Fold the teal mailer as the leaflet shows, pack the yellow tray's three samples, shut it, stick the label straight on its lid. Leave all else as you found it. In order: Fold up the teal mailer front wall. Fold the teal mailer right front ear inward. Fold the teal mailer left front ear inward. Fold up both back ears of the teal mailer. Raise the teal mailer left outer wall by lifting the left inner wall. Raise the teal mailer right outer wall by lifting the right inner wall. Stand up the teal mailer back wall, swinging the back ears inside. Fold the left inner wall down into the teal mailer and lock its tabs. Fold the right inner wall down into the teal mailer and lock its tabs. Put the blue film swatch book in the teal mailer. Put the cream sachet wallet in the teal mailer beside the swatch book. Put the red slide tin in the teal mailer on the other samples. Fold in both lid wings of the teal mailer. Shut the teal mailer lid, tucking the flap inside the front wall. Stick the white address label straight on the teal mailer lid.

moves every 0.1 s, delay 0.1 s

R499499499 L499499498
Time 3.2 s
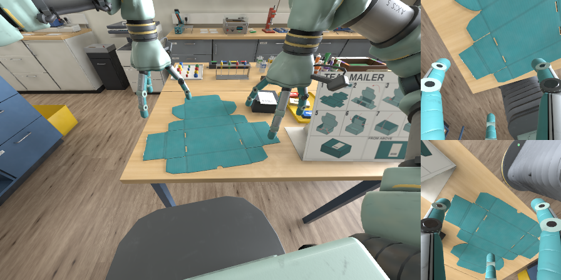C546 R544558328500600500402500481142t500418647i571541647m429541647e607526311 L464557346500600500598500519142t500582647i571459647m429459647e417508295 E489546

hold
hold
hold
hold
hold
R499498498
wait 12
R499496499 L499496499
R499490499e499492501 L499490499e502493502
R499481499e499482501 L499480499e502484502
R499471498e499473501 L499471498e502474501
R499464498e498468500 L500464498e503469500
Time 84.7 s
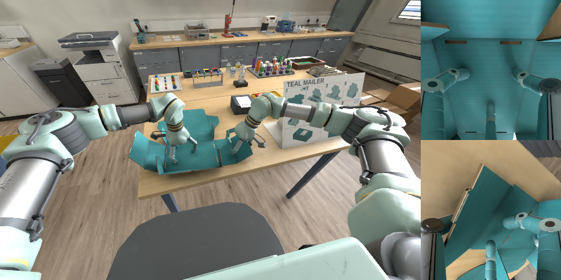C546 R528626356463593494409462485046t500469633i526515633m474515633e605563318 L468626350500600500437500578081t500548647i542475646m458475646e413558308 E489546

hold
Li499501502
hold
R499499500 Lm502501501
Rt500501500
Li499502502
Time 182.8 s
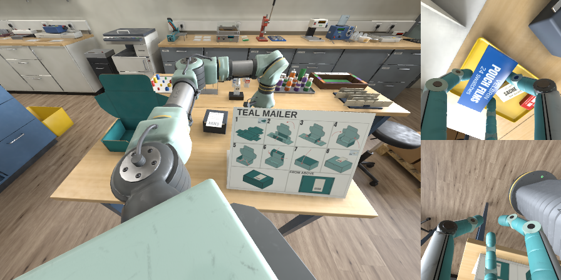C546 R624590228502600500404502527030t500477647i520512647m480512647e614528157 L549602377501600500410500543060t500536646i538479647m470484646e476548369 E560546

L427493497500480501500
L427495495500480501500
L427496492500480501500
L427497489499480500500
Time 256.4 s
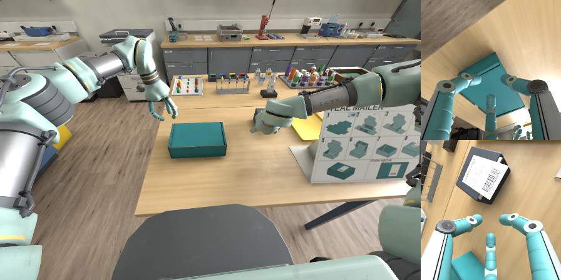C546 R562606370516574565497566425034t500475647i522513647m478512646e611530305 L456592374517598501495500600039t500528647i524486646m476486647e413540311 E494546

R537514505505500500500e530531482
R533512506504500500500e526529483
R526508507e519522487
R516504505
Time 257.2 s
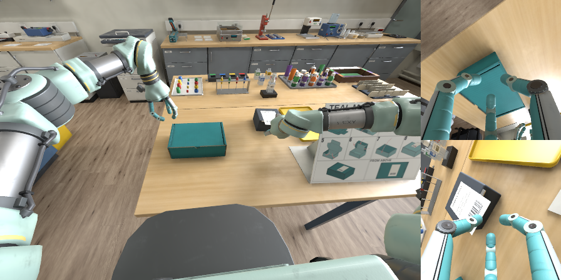C546 R577612373517570569497571429034t500475647i522513647m478512646e621540298 L456592374517598501495500600039t500528647i524486646m476486647e412540311 E494546

hold
hold
R499498499
R498497499
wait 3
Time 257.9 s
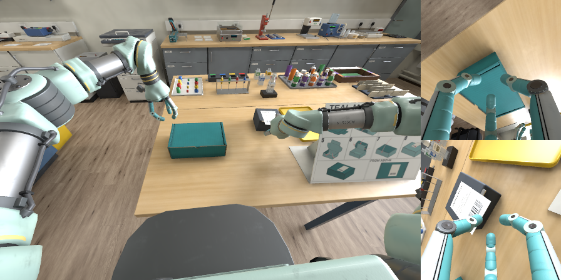C546 R577612373517570569497571429034t500475647i522513647m478512646e621540298 L456592374517598501495500600039t500528647i524486646m476486647e413540311 E494546

hold
R499498504501500500500
R500499510
R500499515502500500500
R500499516502500500500
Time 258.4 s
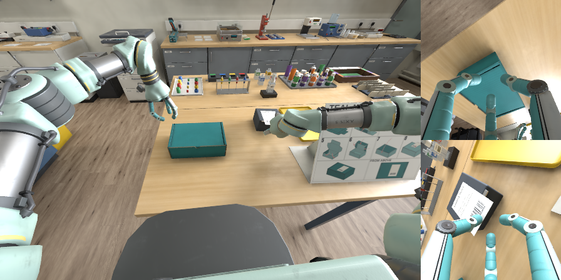C546 R577612376517570570497571430034t500475647i522513647m478512646e620541299 L456592374517598501495500600039t500528647i524486646m476486647e413540311 E494546

R500498516502500500500
R500498515502500500500t500505500i496498500m503498500
R501498511502500500500i496497500m504498500
R500497506t500506500i495497500m504498500
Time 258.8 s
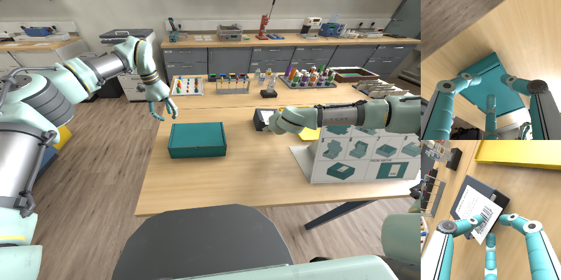C546 R577612381517568571497573431028t500478647i519511647m480511647e619542301 L456592374517598501495500600039t500528647i524486646m476486647e413540311 E494546

Rt500505500i495497500m504498500
R499496499501500500500t500505500i495497500m504498500
Rt500505500i495497500m504498500
R499497498501500500500t500506500i495497500m504497500
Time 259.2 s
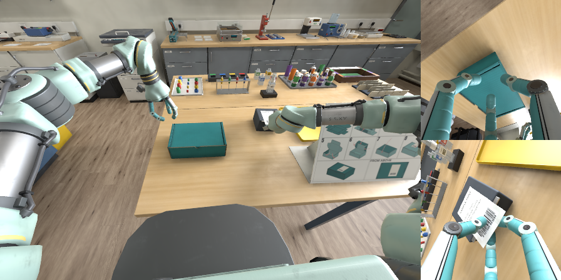C546 R577611382517567572497573432017t500484647i514508647m485509647e619542301 L456592374517598501495500600039t500528647i524486646m476486647e412540311 E494546

R499497498t500503500i495497500m504497500e496497503
R499497498501500500500t500500499i499499499m504497500e497496502
Rm505498500e496496503
R499498499m505498500
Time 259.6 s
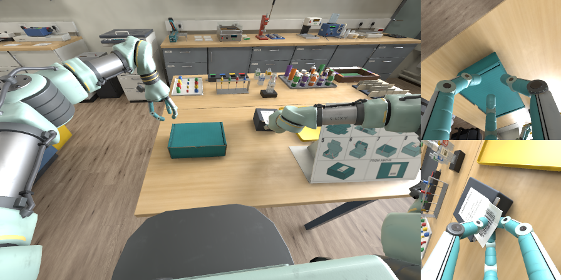C546 R577610382517567573497574433011t500485647i512507647m490506647e619540301 L456592374517598501495500600039t500528647i524486646m476486647e413540311 E494546

Rm505497500
Rm505497500
Rt500504498i494497497m506497496
Rt500514493i483490489m516491487
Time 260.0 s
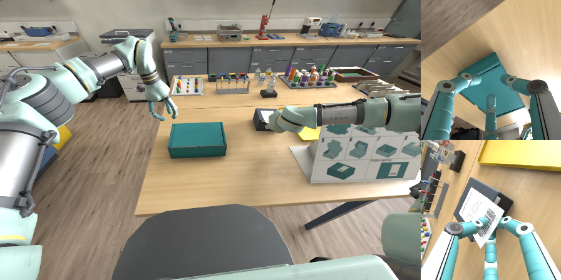C546 R577610382517567573497574433006t500486646i511506646m495503647e619540301 L456592374517598501495500600039t500528647i524486646m476486647e413540311 E494546

R500495498t500522487i474485480m524486477
R499491496t500517491i481490487m518490485
R499485494t500511494i487494492m513494491
R499479492500500500500i488495493
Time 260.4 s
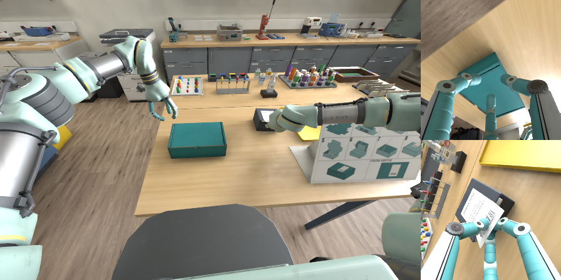C546 R577609381517567573497574433000t500488645i507502643m497500644e619539300 L456592374517599501495500600039t500528647i524486646m476486647e412540310 E494546

R499473492t500512494i487494492m514494490
R499470493i486494491m515493490
R498469493t500513493i484493490m516493489e501484494 L499499499
R495468493500499499500t500514492i483493489m517492488e499482495
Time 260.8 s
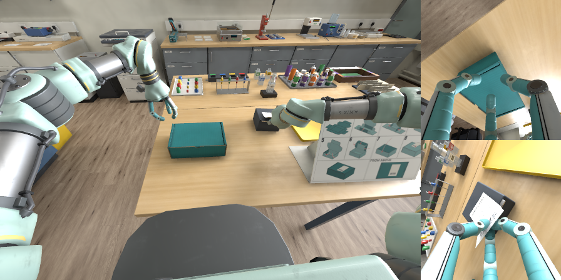C546 R577600380517566573497574433000t500489645i507502643m497500644e621536298 L456592374517598501495500600039t500528647i524486646m476486647e412540311 E494546

R483469491499496499500t500515492i482492489m518491487e493480500
R463470489498492499500t500516491i482491488m519491486e486478507
R446473487496489500500i481491487m520490485e476477515
R434477486496487500500t500517489i480490485m521489483e469478521
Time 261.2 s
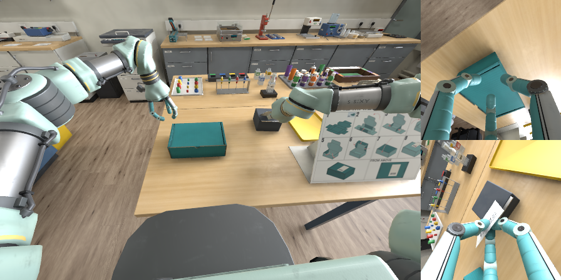C546 R569591377513567573501573432000t500490645i507502644m497500644e618529298 L456592374517599501495500600039t500528647i524486646m476486647e412540311 E494546

R429484485496486499500t500518489i479490484m522489482e464480524
R428490485496486499500i478489484m523488482e461484526
R427494484497488499500t500519488i477489483m524488481e456486528
R427496484499491500500t500520488i476488482m524488480e450489530
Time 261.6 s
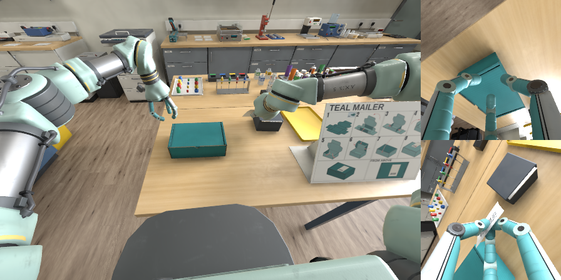C546 R546587373503571571512570430000t500490645i507502643m497500644e606522305 L456592374517598501495500600039t500528647i524486646m476486647e413540311 E494546

R427497483501495501500t500521487i476488481m525487479e443490531
R426498483504499501500i475488480m526487478e435491531
R426498484506502502500t500521486e426491529
R426498484508505502500
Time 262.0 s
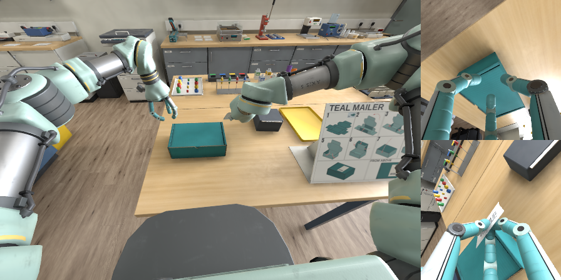C546 R523587368500569573514572432000t500490645i507502643m497500644e587519315 L456592374517599501495500600039t500528647i524486646m476486647e413540311 E494546

R426498484509507502500
R426498483510510502500
R434502482510510502500
R448507480509509501500
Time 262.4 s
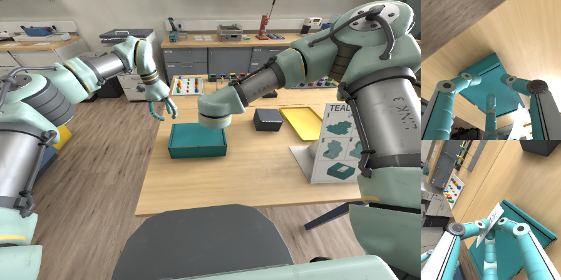C546 R500587363506561579507579439000t500490645i507502643m497500644e559517320 L456592374517598501495500600039t500528647i524486646m476486647e413540311 E494546

R468510482506506501500
R485507487
hold
hold
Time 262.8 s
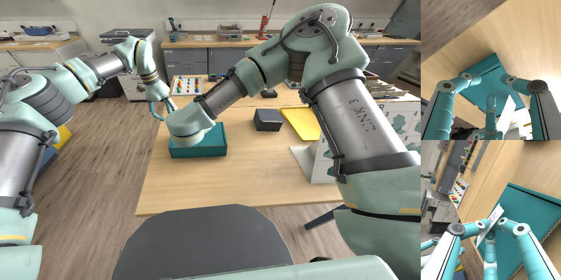C546 R492589359510557582503582443000t500490645i507502643m497500644e545518321 L456592374517598501495500600039t500528647i524486646m476486647e413540311 E494546

R501499499
hold
hold
hold
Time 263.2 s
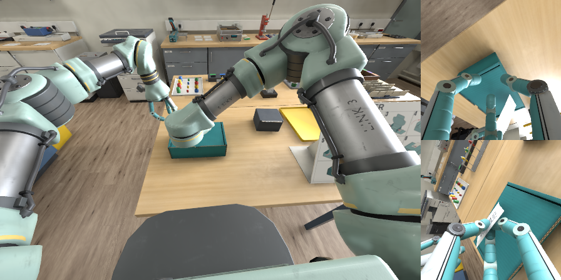C546 R492590359509557582503582443000t500490645i507502643m497500644e545518321 L456592374517598501495500600039t500528647i524486646m476486647e413540311 E494546

R502499499
hold
hold
hold
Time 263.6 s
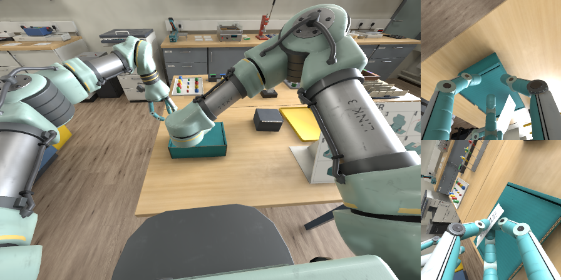C546 R492590359509557582503582443000t500490645i507502643m497500644e545518321 L456592374517598501495500600039t500528647i524486646m476486647e413540311 E494546

hold
R502503501500498497500
R503506502500496495500
R503510502500495494500
R502512500
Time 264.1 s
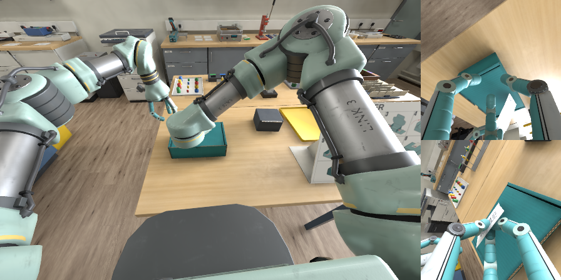C546 R493591360509557582508582443000t500490645i507502643m497500644e545519321 L456592374517598501495500600039t500528647i524486646m476486647e413540311 E494546

R501513497
R501514493 L504499498
R502514490 L523502498500500503500
R502515488 L544505497500500506500
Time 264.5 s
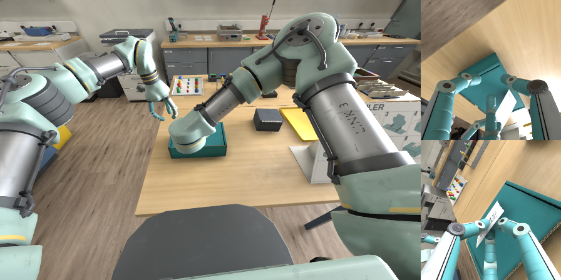C546 R493596359509557582510581443000t500490645i507502643m497500644e544521322 L457592374517599501495500600039t500528647i524486646m476486647e414540311 E494546

R502516488 L563508497500500509500
R502517489 L571509497500500510500
R502518490 L573509497500500510500
R501516491e489509501 L570510496499500510500
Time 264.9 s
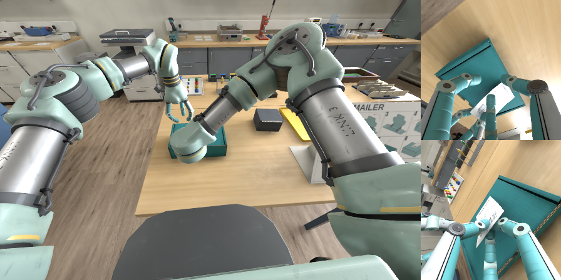C546 R493602355509557582510581443000t500490645i507502643m497500644e541524323 L477596374507600501495500600039t500528647i524486646m476486647e431539316 E494546

R501512493 L555514493
R500506495 L537518490500500505500
L518515490
L507509493
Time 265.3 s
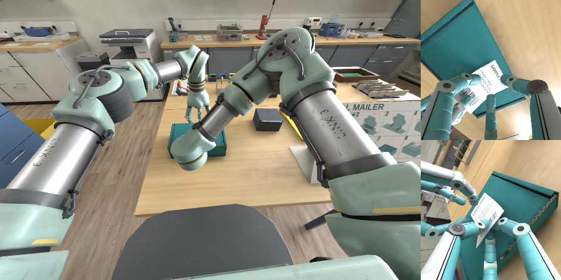C546 R493605354509556582510581443000t500490645i507502643m497500644e538525322 L491601372500600500495500600039t500528647i524486646m476486647e445541318 E494546

hold
hold
hold
L501505496
L501511494
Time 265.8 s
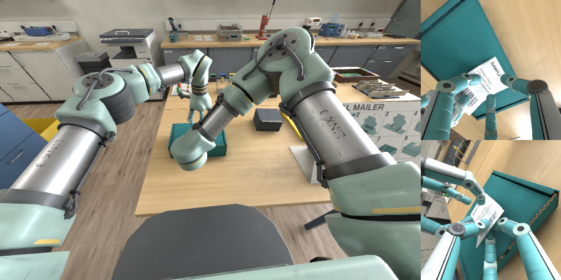C546 R493605354509557582510581443000t500490645i507502643m497500644e538525322 L492602371500600500495500600039t500528647i524486646m476486647e445542318 E494546

L501515494
L500514496t500502500i502499500m498499500
L500513498
L500513498t500502500m498499500
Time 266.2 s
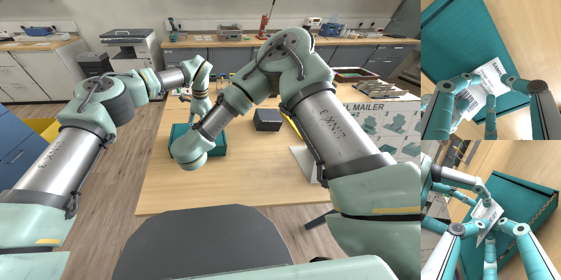C546 R493605354509557582510581443000t500490645i506502644m497501644e538525323 L492606370500600500495500600040t500529647i524486646m476486646e444544318 E494546

Rm526486477 Li502499501
R500497499501500500500 Li503499502m498499501
L499510499m497498502
hold
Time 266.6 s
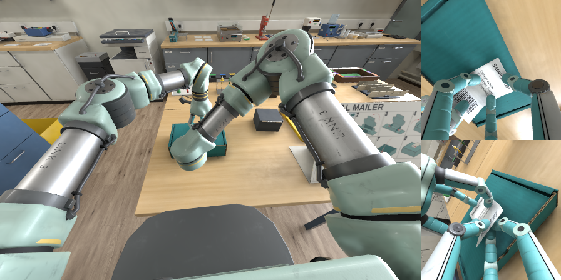C546 R493605354509557582510581443000t500491645i506502644m497502644e538526323 L492607370500600500495500600042t500530647i524486645m476486645e444545318 E494546

hold
R500496499500500500500t500516490i480490485m521488483 Li504499503m497498503
Rt500511494i486493491m515492490 Lm496497503
R500496499499500500500t500504498i495497497m505497497 Li505499504
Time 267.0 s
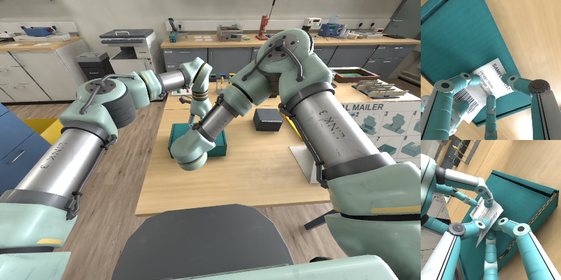C546 R493605354509557582510581443000t500490645i507503644m497502645e538526323 L492607370501600500495500600042t500530647i524485645m475486646e444545318 E494546

R500496498499500500500t500499500i500499500m500499500
R500497498498500500500t500498500i501500499m499499499 Li506499503
R500497497t500500499i499498499m501497499 Lm495498502
R500497497498500499500t500500499i500498499m501497498 Lm495498502
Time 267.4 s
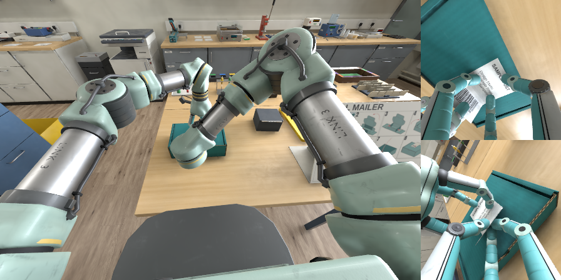C546 R493605355509558581510580441004t500488645i509506645m494505647e539525323 L492607370500600501495499600042t500529646i524484647m475485647e444545318 E494546

Rt500497500i502499499m498498498 Lt500502501i507500502
R500498498498500499500t500489501i509504500m487505499 Li508500502m494498502
R501498497498500500500i511505501m484507499
R501498492496500500500t500494501i512506502m484507500
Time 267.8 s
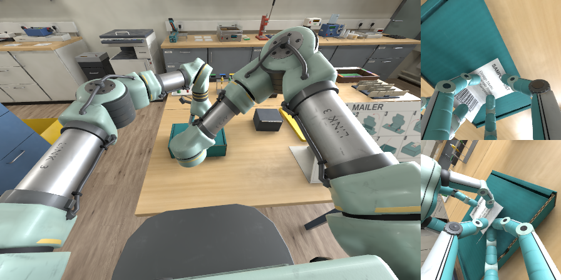C546 R493604354510559580511579440015t500481646i512508645m490507645e540525323 L492607371500600501495499600042t500529646i524485647m475485647e444545319 E494546

R502498486494500499500i509504502m492503501 Lt500502501i508500502
R501497482492500499500i503502501m500501502 Lm494498501
R502497480490501499500i499500500m503499501 Lt500502501i508499502
R501494477487501499500
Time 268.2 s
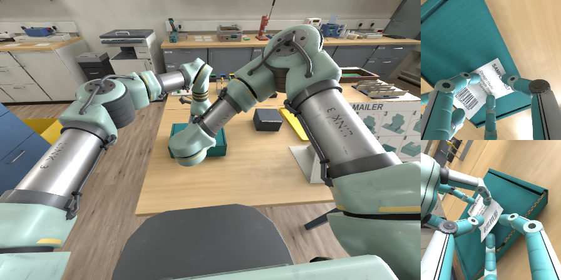C546 R493604350510564576511575435031t500478646i521512647m479512646e541524323 L492607371500600501495499600044t500529646i526485647m474485647e444545319 E494546

R502491476485501498500i498499500
R501491481488500499500 Lt500503501
Li506499501m496499501
R500498495497500500500
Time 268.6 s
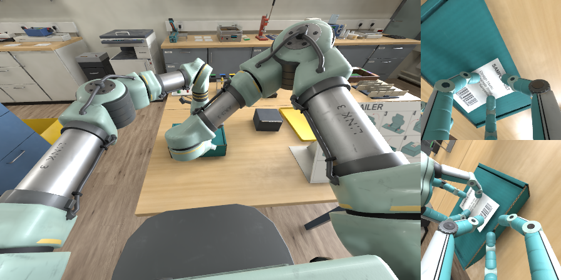C546 R494602343511574566512565425029t500478646i519511647m481511646e545522323 L492607371500600501495499600045t500529646i527485647m473484647e444545319 E494546

Lm497499501
hold
Li504498502m498500501
R500499500 Lt500503502
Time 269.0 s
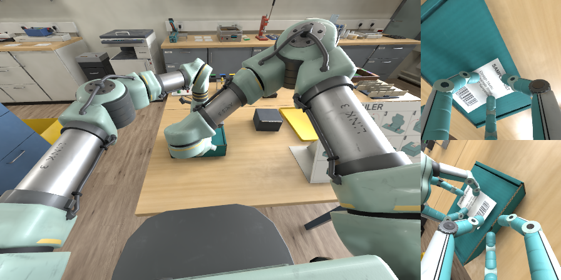C546 R494602342511575565512564424028t500478646i519511647m481511646e545522323 L492607371500600501495499600046t500529646i528485647m472484647e444545319 E494546

Li503498502
R500500502 Lt500504502
Li502498502m499501501
Li502498501
hold
Li501498501m500501500
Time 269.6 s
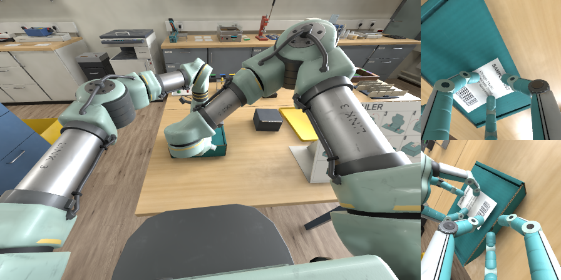C546 R494602343511575565512564424028t500478646i519511647m481511646e545523323 L492607371500600501495499600046t500529647i528485647m472484647e444545319 E494546

hold
Lt500505501i500498501
R508495501496500499500 L500505499t500507501i502497501m499500500
R522487503490501499500 L500499499t500508501i502496501
R536479505483501498500 L500493496
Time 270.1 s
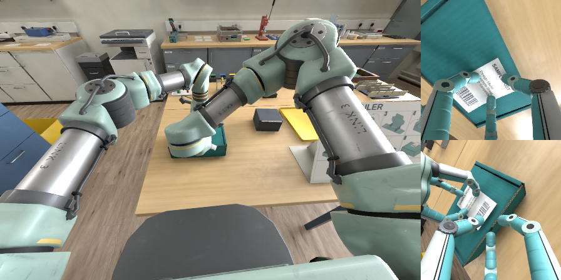C546 R496601343512577563512561422028t500478646i519511647m481511646e548522323 L492607371500600501495499600047t500531646i528485647m472485647e444545319 E494546

R546474506479501498500 L500487492m499499500
R551474507479501500500t500491500i508504500m492505500 L501484483i502497500m500499500
R555476509482501503500t500483500i515509500m485509500 L501484474t500497499i499501499
R558480512485501507500t500481500i517510500m483510500 L501490468t500495499i498502499
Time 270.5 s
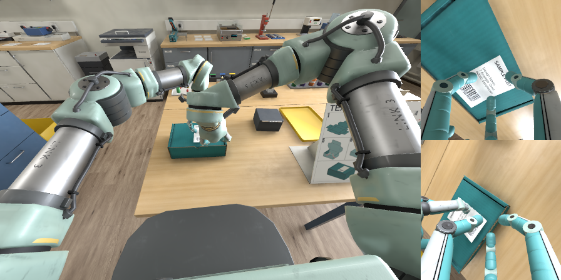C546 R511594344513589544511543410044t500469646i526515647m474515646e569518320 L492603366500600500495500600053t500536647i529482647m472484647e441542317 E494546

R560483515487500509500 L501496467
R562484517488500511500 L501505473
R563485518489500511500i502501500m498501500 L501512482
R552487515491501509500 L500515490t500502500i502500500m499499500
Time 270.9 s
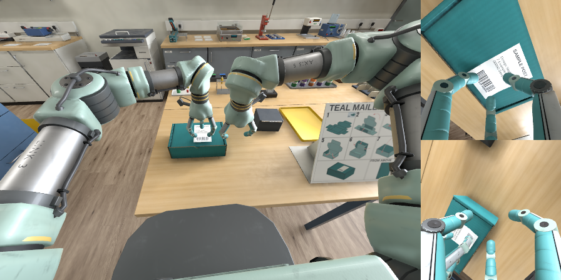C546 R530589350503595531507531405070t500457646i537521647m463521646e595522313 L493604358500600501495499600049t500532647i528483647m472484647e435542317 E494546

R533491509 L499513495
R514495503497500502500 L499510497
L498508498
L498507498
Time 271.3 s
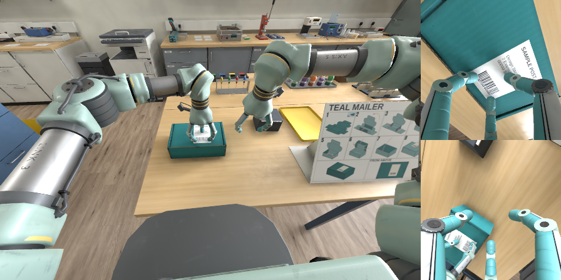C546 R538587352498597526505526404070t500457646i537521647m463521646e603524309 L493607357500600501495499600052t500534646i530483647m471483647e434544317 E494546

R499499499
hold
hold
hold
Lm500500499
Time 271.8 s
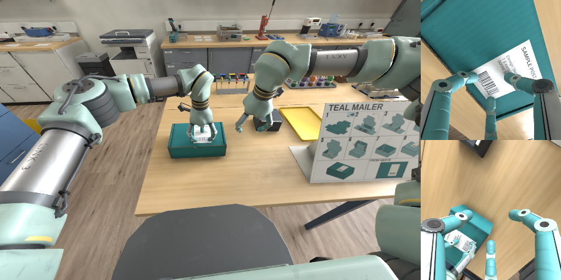C546 R538587352499597526505526404070t500457646i537521647m463521646e603524309 L493607358500600502495499600052t500534646i530483646m471483646e434544318 E494546

Lt500500501
hold
R498498499 Lm499500500
hold
Lm500500501
R498499499
hold
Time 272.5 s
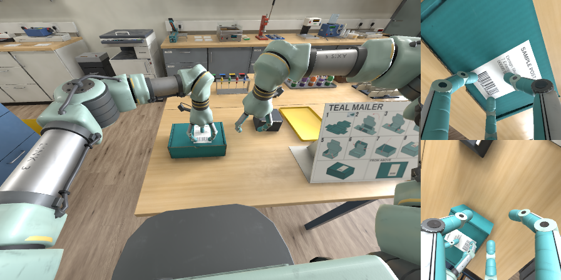C546 R538587352499597526505526404070t500457646i537521647m463521646e603524309 L493607358500600502495498600052t500533646i530483647m470483647e434544318 E494546

Lt500501501
hold
L498504498t500505501i503498500m497498500
L498492498t500506501i504498500m496497500
L495480498t500507501i505497500m495497500
L479472495499498500500t500512501i507496500m493496500
L460470491499496500500t500506500i505497500m495497500e465486491
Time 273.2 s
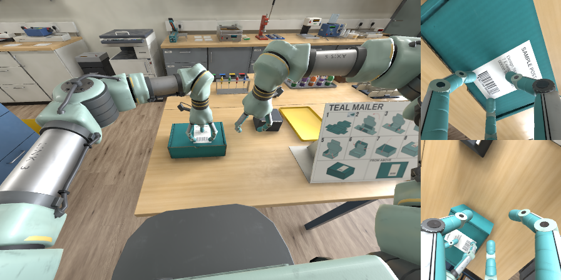C546 R538587352499597526505526403070t500457646i537521647m463521646e603524309 L492605357500600501495499600062t500540647i533481646m466480647e433541317 E494546

L442474487500494500500t500502499m497499500
L432478485500494500500
L429480485500494500500
L429480485499494500500
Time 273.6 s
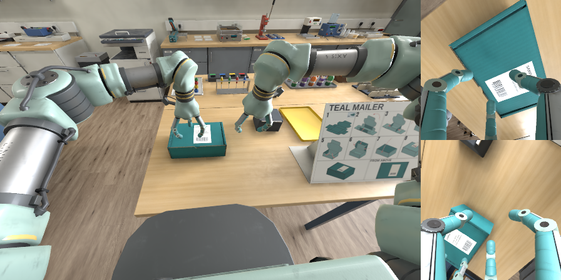C546 R538587352499597526505526404070t500457646i537521647m463521646e603524309 L475597354500600501489499599070t500543647i537478646m463479647e415538311 E494546

R500499499 L430481485499494500500
L430480485500493500500
L430481485500493500500
L433482486500494500500
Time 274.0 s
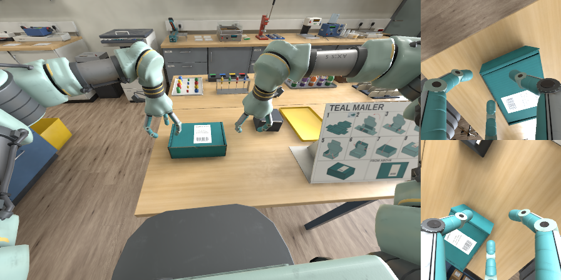C546 R538587352499597526505526404070t500457646i537521647m463521646e603524309 L453591350500600501482499598070t500543646i537478646m463479647e397534301 E494546

L452487489
L473492493
L491496496499499501500
L499498499
